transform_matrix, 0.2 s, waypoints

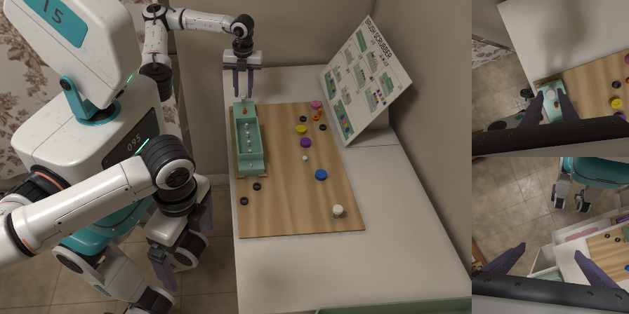R 400 -184 284, 0 0 -100, 0 100 0, 128. L 189 538 92, 0 0 -100, 96 30 0, 36. Base. Camera 641 -458 926, -30 61 -73, 91 42 -2
right matrix: -1.000 0.002 0.000 0.400 0.002 1.000 0.001 -0.184 0.000 0.001 -1.000 0.284; gripper: 0.128
left matrix: -0.296 0.955 -0.002 0.189 0.955 0.296 -0.001 0.538 0.000 -0.002 -1.000 0.092; gripper: 0.036
base: 0.000 0.000 0.000

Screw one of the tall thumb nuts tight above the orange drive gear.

right matrix: -1.000 0.001 0.000 0.400 0.001 1.000 0.001 -0.184 0.000 0.001 -1.000 0.284
left matrix: -0.687 0.726 -0.001 0.188 0.726 0.687 -0.001 0.537 0.000 -0.002 -1.000 0.092
